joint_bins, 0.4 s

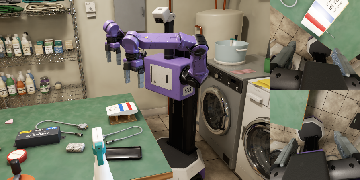R joints 156 36 62 97 97 126 -172, 398 -148 203, 0 0 -100, 0 -100 0, 94. L joints 152 23 42 77 4 -116 70, 512 188 176, 0 0 -100, 0 -100 0, 94. Torso joints 547. Base. Camera 1178 1023 566, -58 -72 -37, -77 64 -5

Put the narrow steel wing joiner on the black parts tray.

128 128 128 128 128 128 128 255 129 129 128 129 128 128 128 255 128 179 123 88
